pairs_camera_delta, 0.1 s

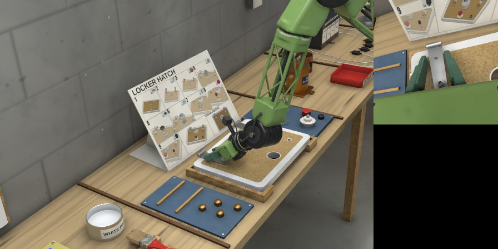R 77 102 1721, -62 32 72, 58 -43 69, 38. Base. Camera 979, -7 -87 -48

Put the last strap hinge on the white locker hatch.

position x=+0 y=-2 z=-1 grip=+6
